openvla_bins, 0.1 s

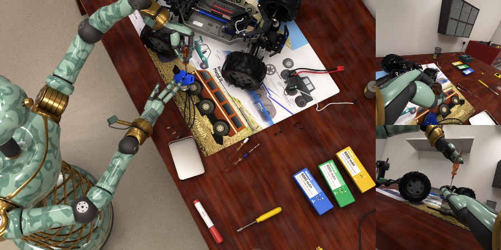R -96 -81 1821, 3 -43 90, 75 -59 -30, 25, tips 46 87 63, 22 120 81, 4 129 85. L -6 -180 1661, 14 95 29, -96 20 -21, 0, tips 12 -35 103, 15 -42 104, 6 -39 52. Camera 2443, -2 -36 -93

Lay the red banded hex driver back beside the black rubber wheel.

128 128 128 128 128 128 74 128 128 128 128 128 128 128 128 128 127 128 128 128 133 142 0 128 128 128 128 128 128 128 128 128
